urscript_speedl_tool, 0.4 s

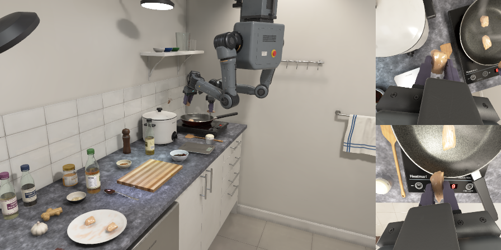R 188 514 2218, -3 100 6, 20 -5 98, 22. L 0 423 2068, -23 93 30, 78 0 62, 28. Base. Camera 708, 0 28 96, 100 -1 0

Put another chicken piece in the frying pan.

speedl(in_tool([0.013, 0.011, 0.006, 0.00, 0.01, 0.02]), a=5) # right
rq_move(199) # right
speedl(in_tool([0.000, 0.000, 0.000, 0.00, 0.00, 0.00]), a=5) # left
rq_move(180) # left
set_base([-0.001, 0.001, -0.002])
